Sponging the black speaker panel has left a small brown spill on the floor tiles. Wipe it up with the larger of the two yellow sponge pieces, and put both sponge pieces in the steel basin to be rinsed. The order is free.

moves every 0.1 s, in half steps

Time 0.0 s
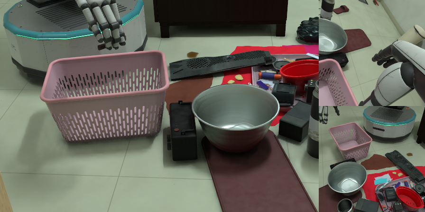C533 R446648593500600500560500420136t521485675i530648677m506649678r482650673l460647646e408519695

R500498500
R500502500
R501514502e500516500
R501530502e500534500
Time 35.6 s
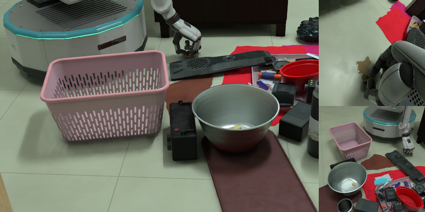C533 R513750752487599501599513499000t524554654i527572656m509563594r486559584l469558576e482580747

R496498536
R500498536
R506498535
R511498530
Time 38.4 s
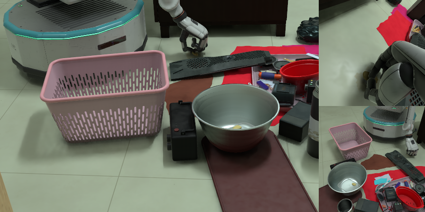C533 R520750756486599501599514499000t524554654i527572656m509563594r486559584l469558576e483580752

R466498499
R466498499
R472490498
R477478498
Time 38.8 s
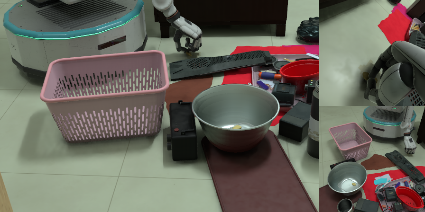C533 R514749756486599501599514499000t524554654i527572656m509563594r486559584l469558576e482579751

R488450499
R498426496
R504412480
R506410463
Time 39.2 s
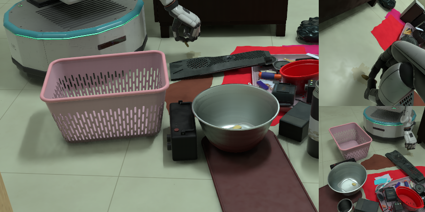C533 R513733753487599500599513499000t524554654i527572656m509563594r486559584l469558576e477565750

R511420450
R513434445
R510454453
R507468465
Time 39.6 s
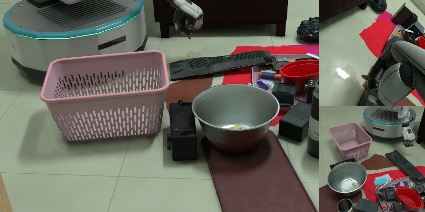C533 R515720743487599501599513499000t524554654i527572656m509563594r486559584l469558576e468553742

R504484480
R501494493
hold
hold
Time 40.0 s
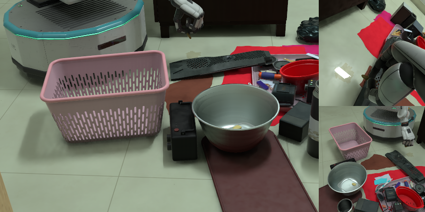C533 R515719741486599501599514499000t524554654i527572656m509563594r486559584l469558576e467551741

hold
hold
R501498502
hold
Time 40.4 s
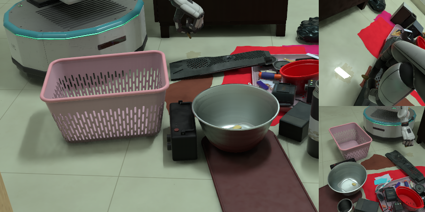C533 R516719741486599501599514499000t524554654i527572656m509563594r486559584l469558576e467551741

hold
hold
R503494479500506500500
R506490454499510498500
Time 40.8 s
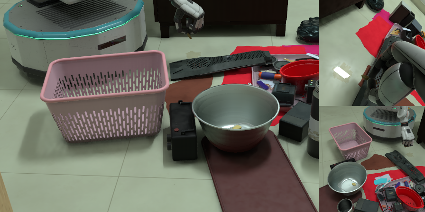C533 R516719738486599501599514496000t524554654i527572656m509563594r486559584l469558576e467551741

R510486430499516498500
R513484415496520497500
R516480403496522497500
R515480396496524497500
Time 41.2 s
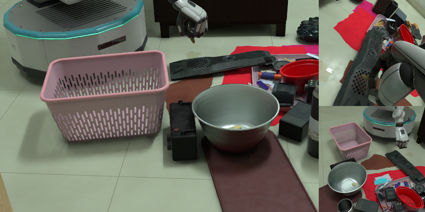C533 R519715719488599502597512481000t524554654i527572656m509563594r486559584l469558576e463550732

R516478394494524496500
R515478392494524496500
R516478394496522496500
R517480395493520495500
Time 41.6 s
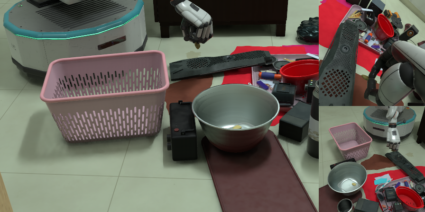C533 R523711696491600501593509464000t524554654i527572656m509563594r486559584l469558576e459550723

R516480394493520495500
R514478394493518495500
R516478394495518494500
R516478394494518492500
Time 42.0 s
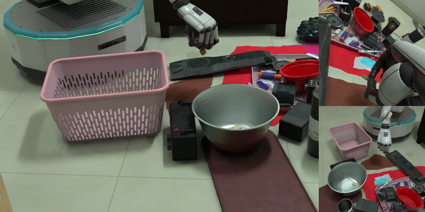C533 R526707673495600500587504451000t524554654i527572656m509563594r486559584l469558576e456552716

R515478392492518493500
R514478394492518493500
R514480394493516495500
R516482394492516493500
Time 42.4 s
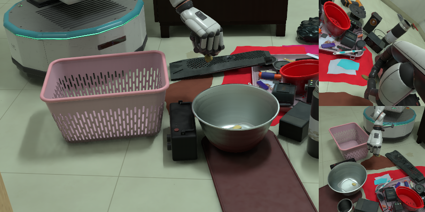C533 R530703649499600496580498440000t524554654i527572656m509563594r486559584l469558576e454556709

R515482392494516492500
R514486394494514492500
R513488393491512491500
R513492393491512491500
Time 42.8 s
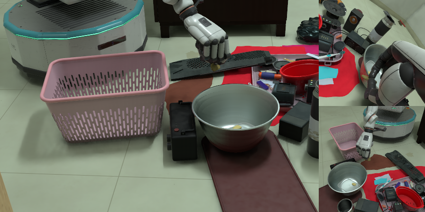C533 R534701626504600492573492432000t524554654i527572656m509563594r486559584l469558576e453564701

R513494393490512489500
R513496393490512489500
R513496391490512489500
R513500393489510487500
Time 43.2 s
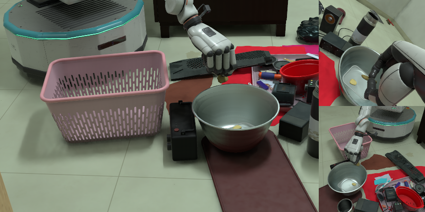C533 R538700603509599487566484427000t524554654i527572656m509563594r486559584l469558576e453577694

R512510398487510487500
R510526408487508487500
R507552429487506488500
R502578454488504490500
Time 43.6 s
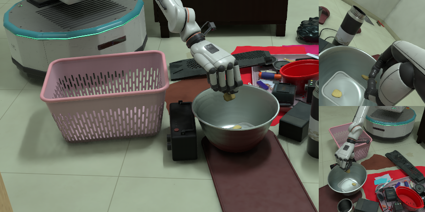C533 R540709585515597480560475424000t524554654i527572656m509563594r486559584l469558576e452597688

R499592480488500490500
R497590495491498491500
R498574501492498493500
R500556500
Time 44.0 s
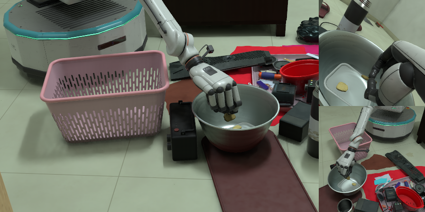C533 R540726583519595475559468426000t524554654i527572656m509563594r486559584l469558576e451618688

R500540500496500496500
R499530503
R500516500496500497500t500499500i499503500m500500503r500499502l501500502
Rt500491501i498514501m500499507r500497504l501498504
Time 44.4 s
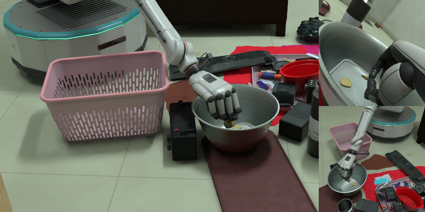C533 R540732583521594473559466427000t524553654i527575656m509562596r486558585l470557577e449627690

Rt500485502i498518500m500500506r501497506l501497505
Rt500487502i498515500m499502505l501498504
Ri499509500m499500503r500500503
Rt500498500i499504500m500499504r500500503l500500502
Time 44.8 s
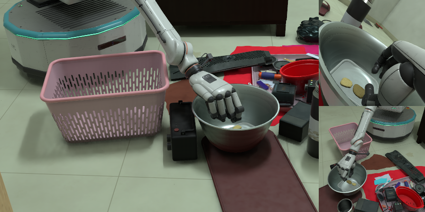C533 R540732583521594473559466427018t524539656i525593657m509562603r486556591l470555582e449628690

Rt500499499m500499502r500501502
Rt500500498m500500502r500501502l500501502
hold
hold
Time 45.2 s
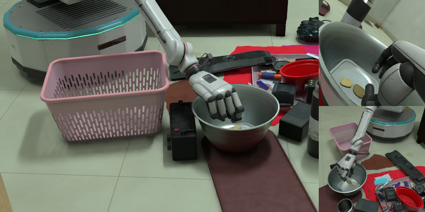C533 R540732583521594473559466427018t524538654i524594657m509562605r486557593l470555585e449628690

hold
R500478500
R500456500
R500430500
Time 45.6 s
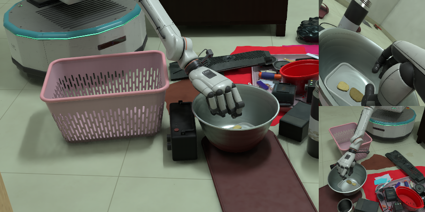C533 R540726582522594473559465427018t524538654i524594657m509562606r486557594l470555585e450621689

R497420504t500499500i500501500
R497406504
R496400509t500498501i500502500
R488400517t500497500i500503499
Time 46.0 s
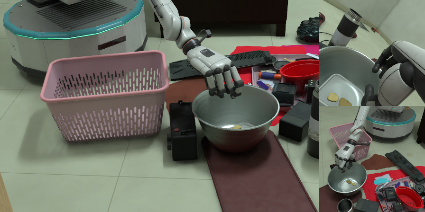C533 R539706584522594472558465427021t524537655i524596657m509562606r486557594l470555585e451599687

R482402522i500502500
R477406530t499495501i499505501
R473412536t499498500i499502500
R472422538t498494506i498506506
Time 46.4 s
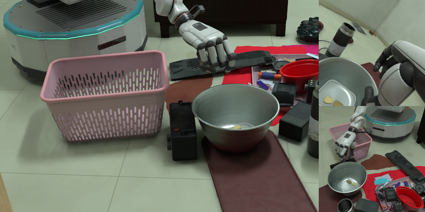C533 R534686590522593472558464427027t523533655i523601657m509562606r486557594l470555585e448574691

R473434536t499498502i500501501
R479450529t497495509i499503507
R483464520t498496507i499504507
R492484511t499497505
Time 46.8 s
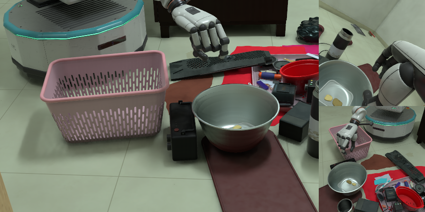C533 R529677596522594472558465427037t520526665i522607667m509562606r486557594l470555585e445561696

R497494504
hold
hold
hold
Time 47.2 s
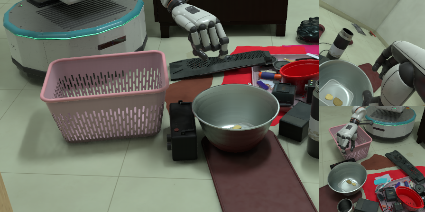C533 R529677596521594473559466427037t521526665i521607667m509562606r486557594l470555585e444560696

hold
hold
hold
hold
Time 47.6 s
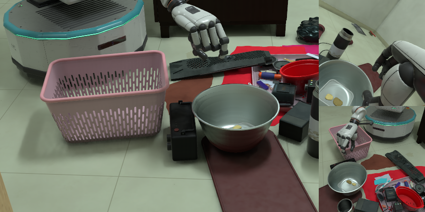C533 R529677596521594473559466427037t521526665i521607667m509562606r486557594l470555585e444560696

hold
hold
hold
hold
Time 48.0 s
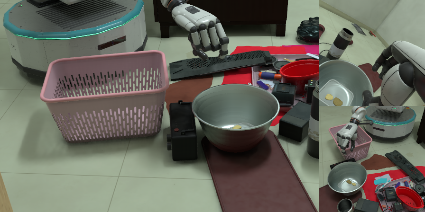C533 R529677596521594473559466427037t521526665i521607667m509562606r486557594l470555585e444560696

hold
hold
hold
hold
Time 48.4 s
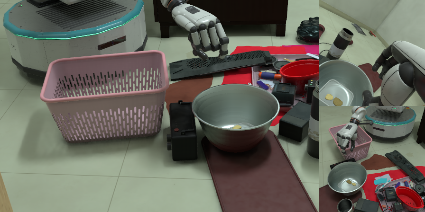C533 R529677596521594473559466427037t521526665i521607667m509562606r486557594l470555585e444560696

done
